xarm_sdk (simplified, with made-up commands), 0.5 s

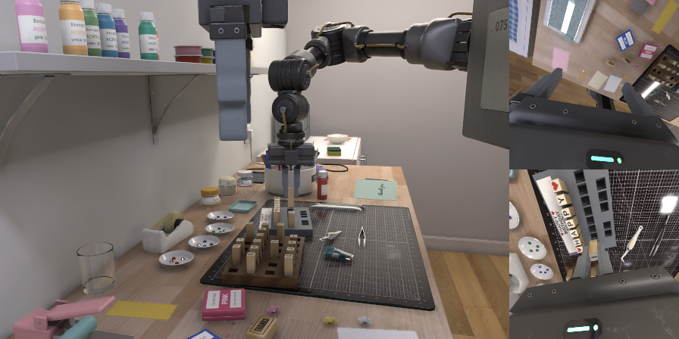R 467 -338 823, 0 1 -100, -100 5 0, 14. L 558 298 1071, 0 0 -100, 0 -100 0, 110. Base. Camera 537 675 1106, 2 -98 -22, -100 -2 -2
right.set_servo_cartesian([466.6, -337.7, 822.9, 179.9, 0.3, -92.7])
right.set_gripper_position(108)
left.set_servo_cartesian([558.5, 298.2, 1070.9, 180.0, 0.0, 0.0])
left.set_gripper_position(850)
base.move(0.0, 0.0, 0.0)

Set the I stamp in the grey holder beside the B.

right.set_servo_cartesian([467.0, -335.8, 770.9, 179.9, 0.3, -92.6])
right.set_gripper_position(77)
left.set_servo_cartesian([558.6, 298.2, 1070.9, 180.0, 0.0, 0.0])
